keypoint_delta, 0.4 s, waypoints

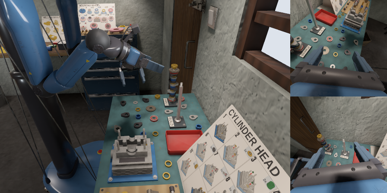R 26 266 644, 79 50 36, 42 -1 -91, 94. L -67 436 821, 24 64 -73, -95 0 -31, 94. Base. Camera 589, -1 54 84, 100 2 0

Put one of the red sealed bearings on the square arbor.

R503502496500500500500501500 L503501496499500501499501501 B562427500
